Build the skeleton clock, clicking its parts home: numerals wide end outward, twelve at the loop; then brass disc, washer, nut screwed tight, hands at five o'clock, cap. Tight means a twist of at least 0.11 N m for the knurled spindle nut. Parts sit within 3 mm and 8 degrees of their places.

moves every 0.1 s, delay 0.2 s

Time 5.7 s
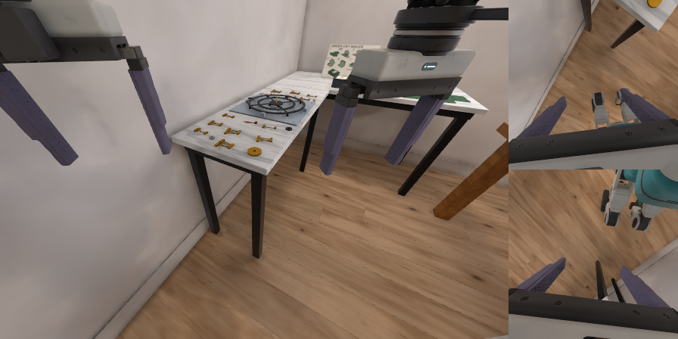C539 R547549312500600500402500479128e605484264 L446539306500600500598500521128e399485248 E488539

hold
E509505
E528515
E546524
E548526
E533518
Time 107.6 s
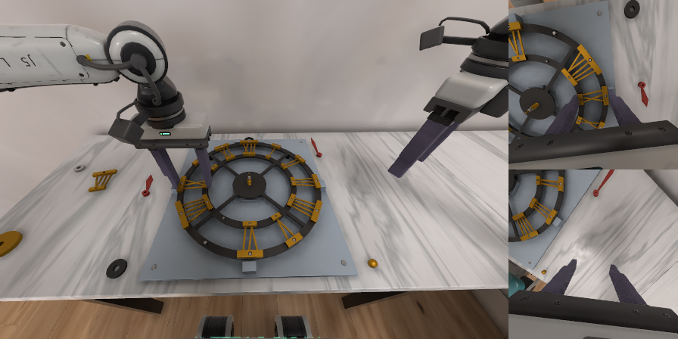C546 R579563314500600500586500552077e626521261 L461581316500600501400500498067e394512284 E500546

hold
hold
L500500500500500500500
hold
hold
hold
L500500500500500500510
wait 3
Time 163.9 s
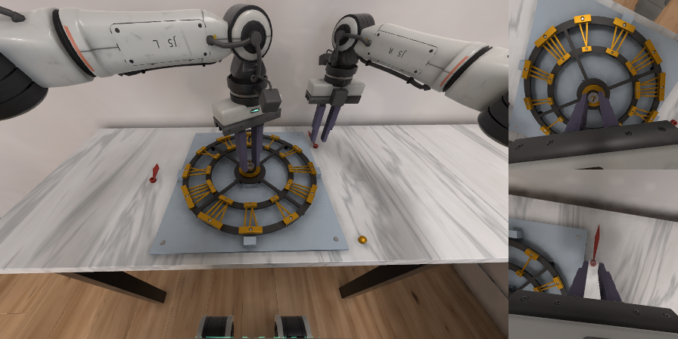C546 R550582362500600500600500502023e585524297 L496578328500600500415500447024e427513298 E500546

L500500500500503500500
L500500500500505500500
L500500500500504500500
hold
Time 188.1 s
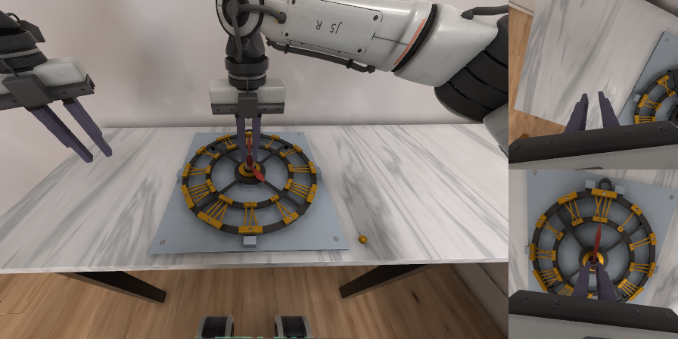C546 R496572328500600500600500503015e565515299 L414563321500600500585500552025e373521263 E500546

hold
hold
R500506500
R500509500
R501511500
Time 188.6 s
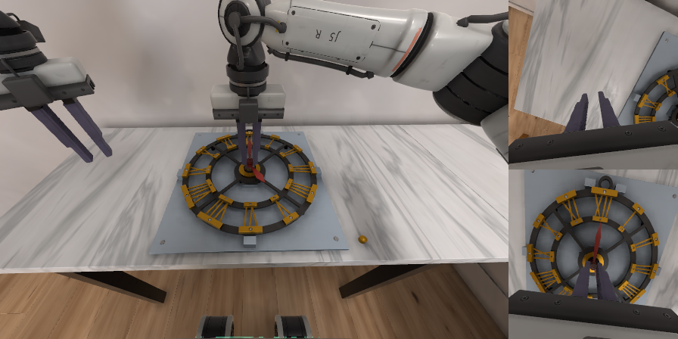C546 R496573328500600500600500503015e565516299 L414563321500600500585500552025e373521263 E500546

R501513500
hold
hold
R501509500
R501505500
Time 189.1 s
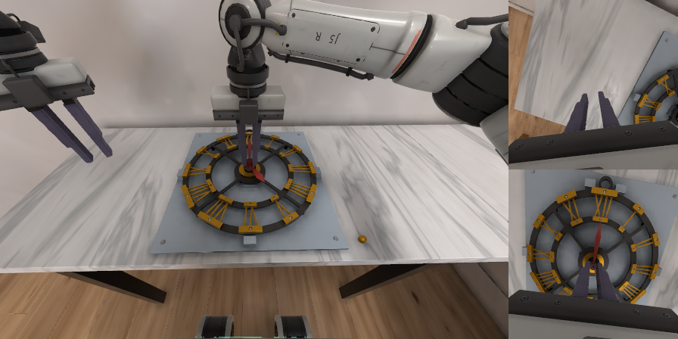C546 R496574328499600501600501503015e565516300 L414563321500600500585500552025e372521263 E500546

R501501500
R501499500
R501498500
hold
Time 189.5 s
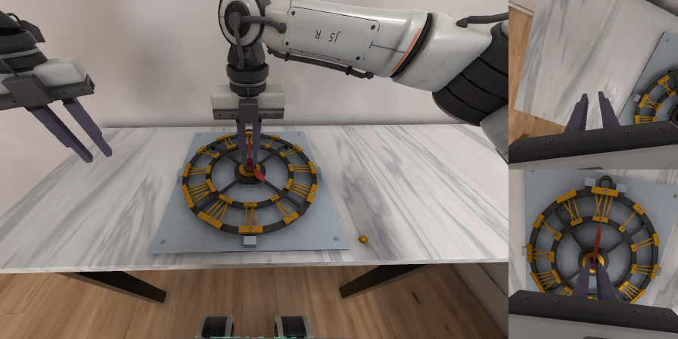C546 R496574328500600500600500503015e565516299 L414563321500600500585500552025e373520263 E500546

hold
R500500500500500500500
hold
hold
hold
R500500500500500500510
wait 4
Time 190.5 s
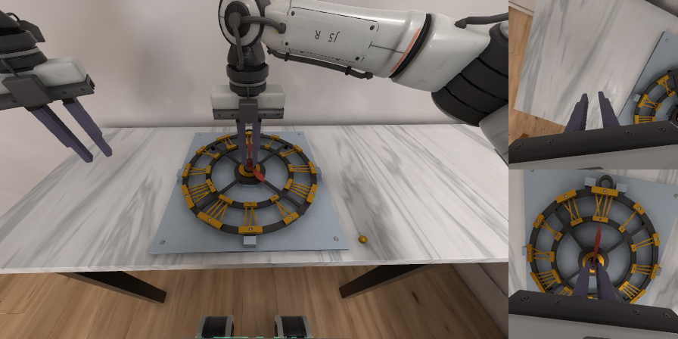C546 R496574328500600500600501503015e565516299 L414563321500600500585500552025e373521263 E500546

hold
R501497500
R501490499
R505482496500500500503
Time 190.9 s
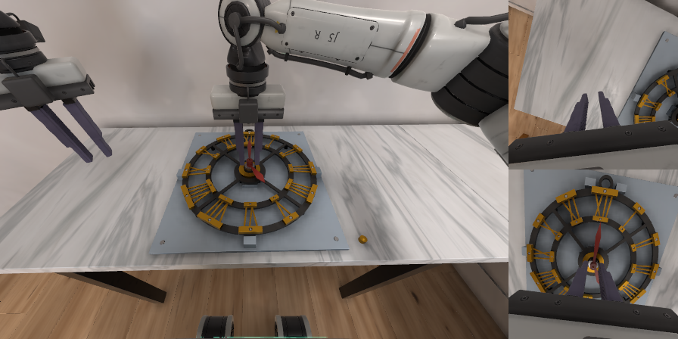C546 R496573328500600500600500503025e565516299 L414563321500600500585500552025e373520263 E500546

R513477491
R523479484
R534489475
R540498470
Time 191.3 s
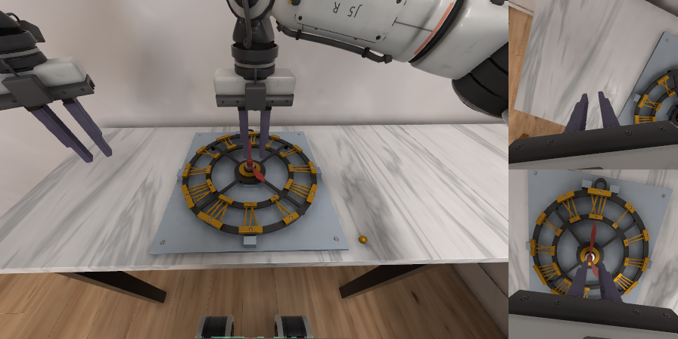C546 R502565324499600500600501503028e571512297 L414563321500600500585500552025e373521263 E500546

R543504469
R544509468
R544514467
R544517468499500499500
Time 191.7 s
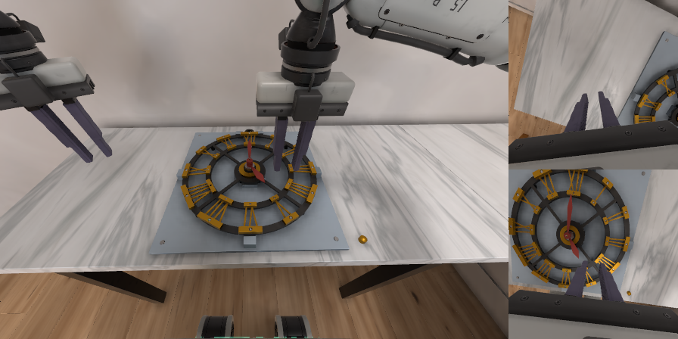C546 R518565312499600501600501503028e587512293 L414563321501600500585500552025e373521263 E500546

R544519468
R544519468
R543519468
R540519470
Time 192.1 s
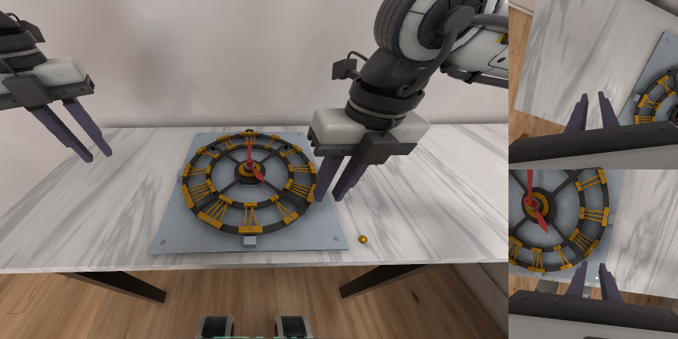C546 R537572298499600501600501503028e607518282 L414563321501600500585500552025e373521263 E500546

R532518476
R521514484
R510509493
R503504498
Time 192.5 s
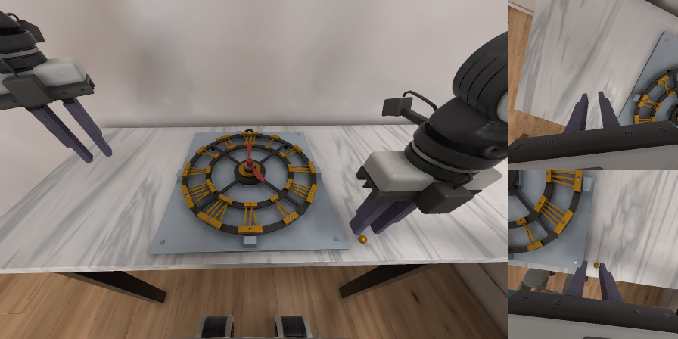C546 R554581285499600501600500503028e625526264 L414563321500600500585500552025e372521263 E500546

hold
R500501500
hold
hold
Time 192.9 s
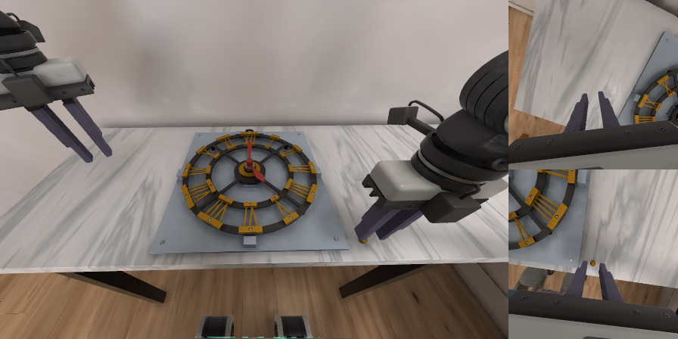C546 R554582285500600500600500503028e625527264 L414563321500600500585500552025e373521263 E500546

R500503500
R499507500
R499511501e501500499
R500513501
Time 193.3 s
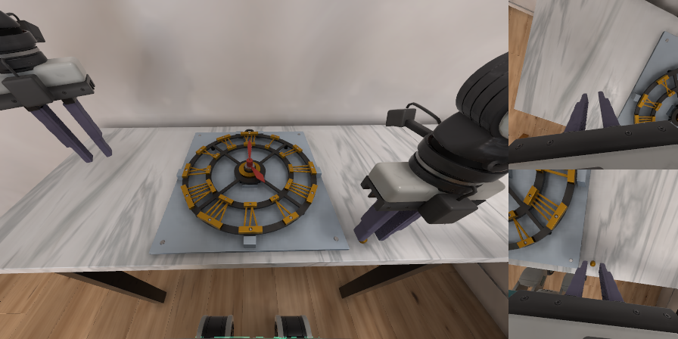C546 R554583285500600500600500503028e625527264 L414563321500600500585500552025e373521263 E500546

R501511500
R500507499
R500503500
hold
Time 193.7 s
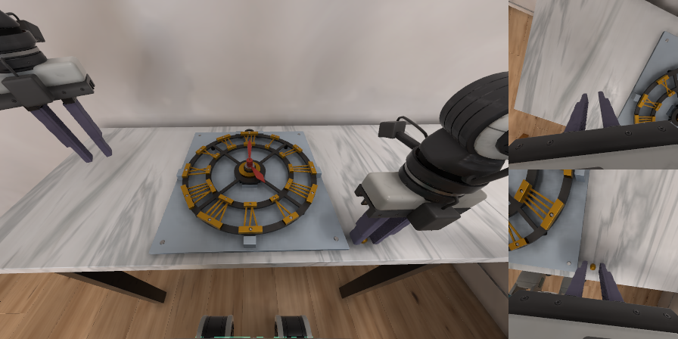C546 R554588285500600500600500503028e626528263 L414563321500600500585500552025e373520263 E500546

hold
hold
R500500500500500500472
hold
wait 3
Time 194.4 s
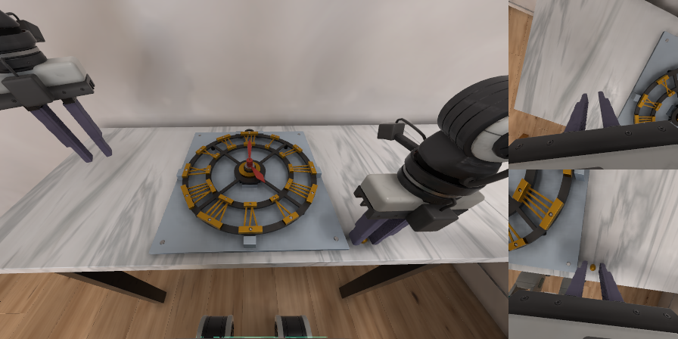C546 R554588285500600500600500503022e626528263 L414563321500600500585500552025e373520263 E500546

hold
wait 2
R499495500
R497487501
R490471508
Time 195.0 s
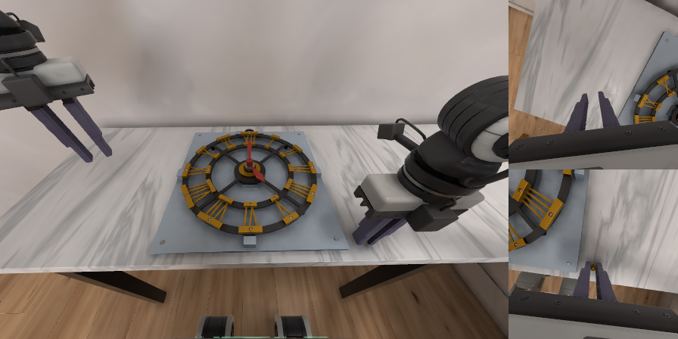C546 R554587285500600500600500503013e626528263 L414563321500600500585500552025e372520263 E500546

R481457515
R470454523
R461459528
R456473531
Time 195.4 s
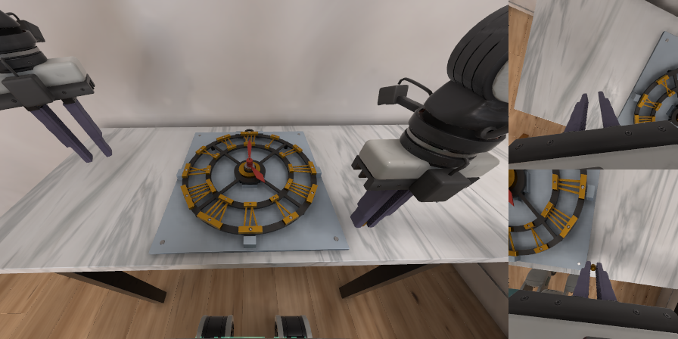C546 R548573290500600500600500503013e621523269 L414563321500600500585500552025e373520263 E500546

R456488532e458483529
R457497533e459489525
R456500533
R456502533
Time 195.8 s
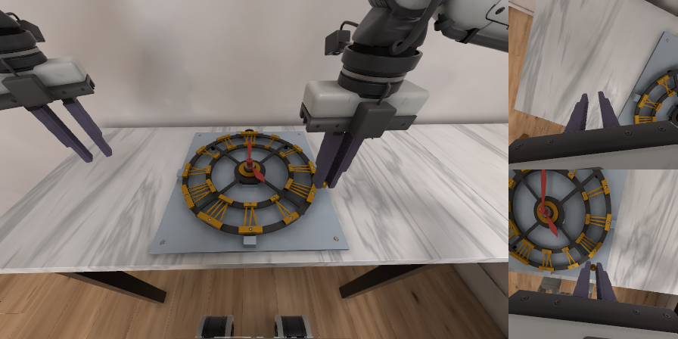C546 R527563305501600499600499503013e597512287 L414563321500600500585500552025e373520263 E500546

R456502533
R457502533
R459503532
R466507526
